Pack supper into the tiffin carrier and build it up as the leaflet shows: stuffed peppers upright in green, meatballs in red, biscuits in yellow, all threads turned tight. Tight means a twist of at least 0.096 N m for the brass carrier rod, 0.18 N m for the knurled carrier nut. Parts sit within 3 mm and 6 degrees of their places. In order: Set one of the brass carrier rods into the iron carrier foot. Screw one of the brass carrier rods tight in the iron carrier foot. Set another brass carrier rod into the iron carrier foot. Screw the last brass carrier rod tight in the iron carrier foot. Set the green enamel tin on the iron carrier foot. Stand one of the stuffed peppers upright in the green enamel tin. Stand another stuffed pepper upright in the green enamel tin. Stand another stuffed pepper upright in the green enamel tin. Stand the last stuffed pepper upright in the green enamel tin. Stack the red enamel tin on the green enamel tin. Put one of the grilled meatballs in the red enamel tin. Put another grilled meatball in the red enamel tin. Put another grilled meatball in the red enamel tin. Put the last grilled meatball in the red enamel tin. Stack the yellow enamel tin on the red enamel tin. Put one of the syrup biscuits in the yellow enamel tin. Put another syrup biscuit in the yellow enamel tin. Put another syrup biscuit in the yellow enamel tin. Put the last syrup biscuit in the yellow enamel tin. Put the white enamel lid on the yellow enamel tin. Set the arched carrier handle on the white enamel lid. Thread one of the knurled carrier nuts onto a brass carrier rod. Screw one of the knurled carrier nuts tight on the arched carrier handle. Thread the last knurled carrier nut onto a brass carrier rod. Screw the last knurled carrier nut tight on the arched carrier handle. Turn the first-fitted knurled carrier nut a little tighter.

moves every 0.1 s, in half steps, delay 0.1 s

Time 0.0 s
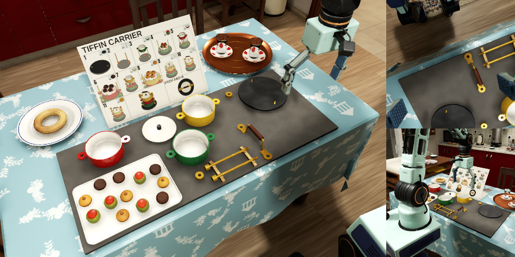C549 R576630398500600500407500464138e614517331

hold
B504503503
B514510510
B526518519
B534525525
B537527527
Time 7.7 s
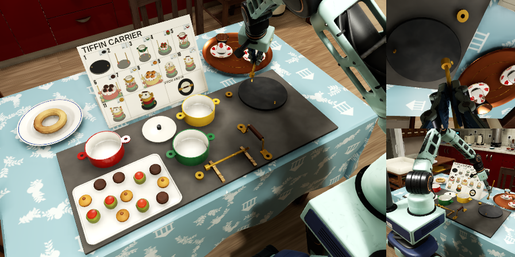C549 R554662471519587545411496545007e547548367

R510542548519492485500
R508550526512496492500
R502548511
R502528502
hold
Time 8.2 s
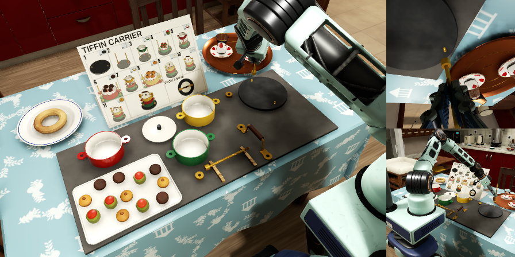C549 R557671480525579556409500541007e538563371

R500502498
hold
hold
hold
R498508500
R498516502500500498500
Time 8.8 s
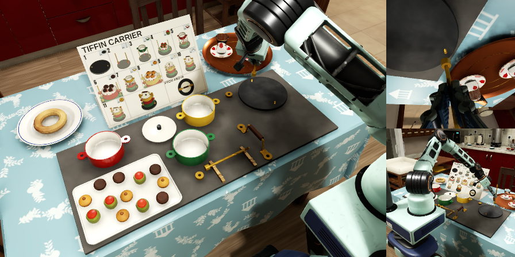C549 R557673480525579556409500541007e538564371

R498520502
R496520501
hold
hold
R500500500
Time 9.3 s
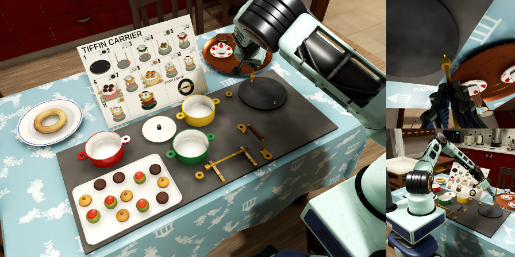C549 R556677480525579556409501541007e536568372

R500500500
hold
R500500500
R500502500
R500504500
R500504500
R500506500
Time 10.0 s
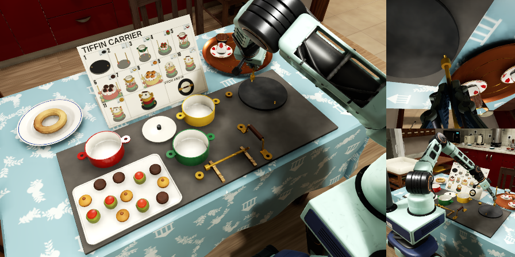C549 R556678481525579556409501541007e536568372

R500508500
R500508500
R500508500
R500508500
R500508500
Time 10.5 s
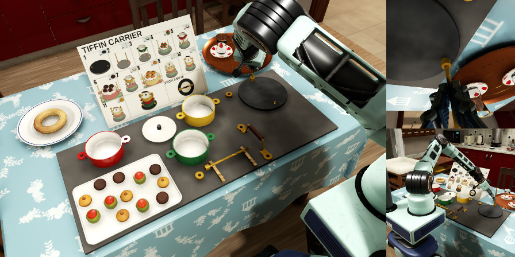C549 R556680481525579556409500541007e535570373

R500510500
R500512498
hold
R500502502500500500500
R502502500
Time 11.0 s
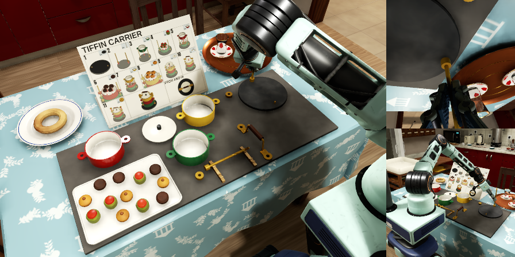C549 R556681481525578557409500541007e535571373

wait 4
R500502500
R498502502
hold
hold
hold
R500502500
R502502498498500500511
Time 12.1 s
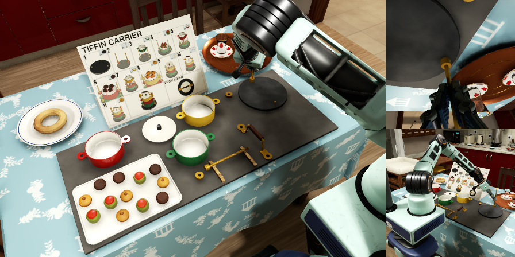C549 R556681481525579556409500541007e535571373

hold
hold
hold
R500500500498496502500
R506502501487476504500
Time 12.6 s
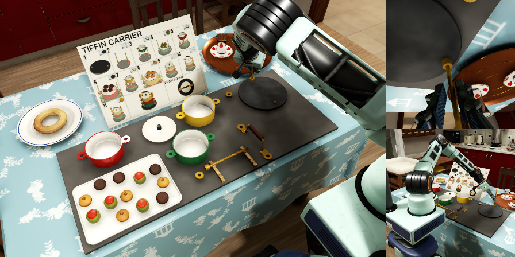C549 R556681480526579556409501541018e535570373

R510502504477456506500
R509498508472442507500
R503496505473434503500
R501494506473428501500
R501496508468418496500
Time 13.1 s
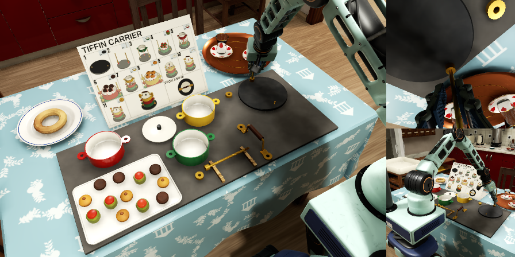C549 R558682481502590545400502501018e566555390

R502498511463406490500e622542568
R502500511465400482500e571570559
R499502508471400479500
R499502506480400476500
R497502504488402478500
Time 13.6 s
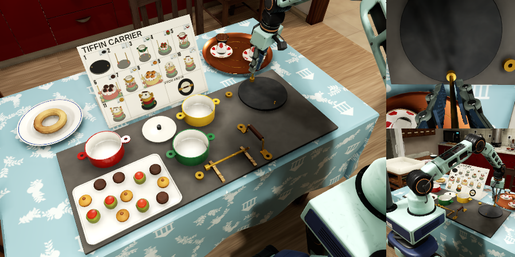C549 R558681483490599508436500423018e591567406

R496502499495402485500
R498502500499400494500
R502500500500400498500
R500500500500402500500
R498502500500402502500
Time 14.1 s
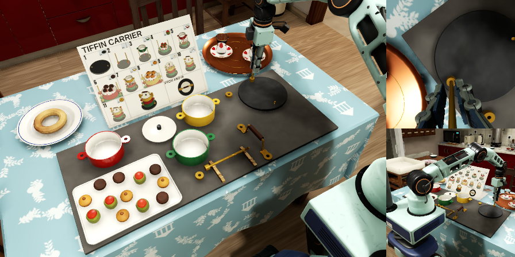C549 R558681483500600499525499403018e591577410

R500500500500402502500
R500500500502400500500
R500500500502402500500
R498500500500400500500
R500500500500404500500
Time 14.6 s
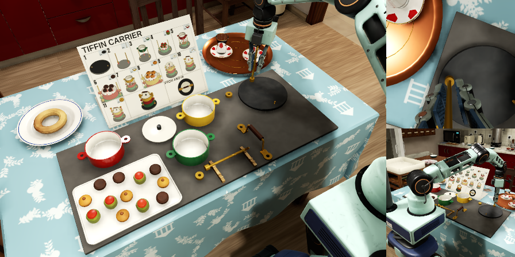C549 R558681483500600500593500464018e595578411

R500500500500420500500
R500500500500442500500
R500502500500468500500
R500500500
hold
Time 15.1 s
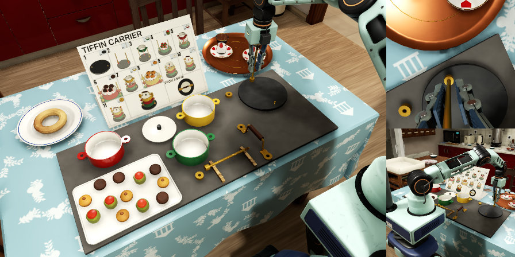C549 R558682483500600500596500526018e598580411

hold
R496500499
R492498497500500500482
hold
R498500500
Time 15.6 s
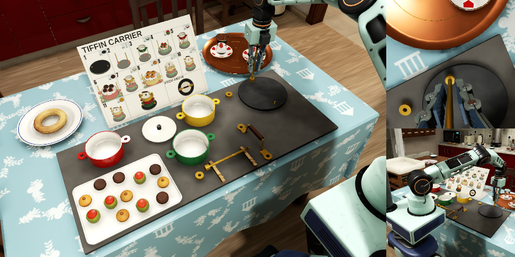C549 R557681483500600500596500528018e597580411

hold
hold
hold
R498500500500508502500
R498500500500546500500
